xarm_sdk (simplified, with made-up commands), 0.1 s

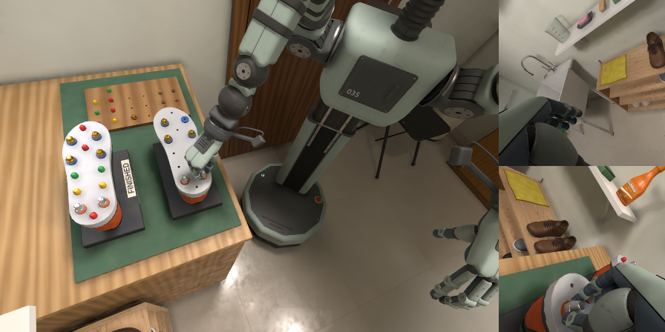R 478 -305 189, 0 0 -100, 93 -37 0, 4, tips 12 29 104, 14 52 106, 6 37 53, -8 35 48. L 546 138 379, 0 0 -100, -100 0 0, 81, tips 13 10 103, 18 -89 104, 3 -89 105, -11 -90 102. Base. Camera 750 -158 737, -53 -8 -84, -38 91 15
right.set_servo_cartesian([477.6, -305.4, 188.7, -180.0, -0.1, 68.2])
right.set_gripper_position(37)
right.move_thumb(12.3, 28.6, 104.3)
right.move_index(13.9, 52.4, 106.0)
right.move_middle(5.5, 37.1, 53.3)
right.move_ring(-8.2, 34.6, 47.8)
left.set_servo_cartesian([546.2, 137.9, 378.7, 179.8, 0.0, -90.0])
left.set_gripper_position(850)
left.move_thumb(12.6, 10.3, 103.3)
left.move_index(17.8, -89.0, 104.3)
left.move_middle(3.3, -89.5, 105.3)
left.move_ring(-10.6, -90.1, 102.1)
base.move(0.0, 0.0, 0.0)

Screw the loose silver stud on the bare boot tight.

right.set_servo_cartesian([476.9, -306.1, 188.0, -179.9, 0.0, 42.7])
right.set_gripper_position(0)
right.move_thumb(15.3, 38.6, 101.3)
right.move_index(15.2, 39.5, 101.8)
right.move_middle(5.5, 37.3, 52.9)
right.move_ring(-8.2, 34.8, 47.3)
left.set_servo_cartesian([545.6, 136.3, 379.4, 179.9, 0.0, -90.0])
base.move(-0.1, 0.0, 0.0)
